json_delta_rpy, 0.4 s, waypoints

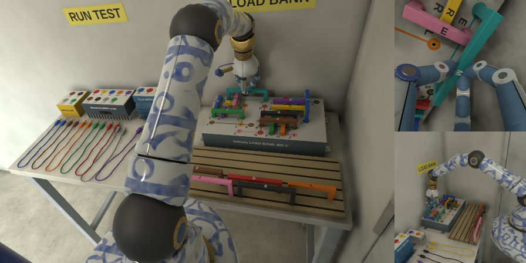R 694 -54 95, 17 1 -99, 99 -2 17, 5, tips 0 -14 143, 5 7 144, -4 8 144. Base. Camera -96 -185 645, 68 31 -67, 27 -95 -17

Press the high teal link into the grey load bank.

{"arm": {"position": {"x": 1.5, "y": 0.5, "z": -0.2}, "rotation": {"roll": 0.0, "pitch": -0.4, "yaw": 0.0}, "grip": 0.16, "thumb": {"thumb_x": 0.0, "thumb_y": -8.6, "thumb_z": 3.5}, "index": {"index_x": 13.4, "index_y": 4.3, "index_z": 3.2}, "middle": {"middle_x": -14.4, "middle_y": 4.3, "middle_z": 3.3}}, "base": {"forward": -0.1, "left": 0.1, "turn_left": 0.0}}
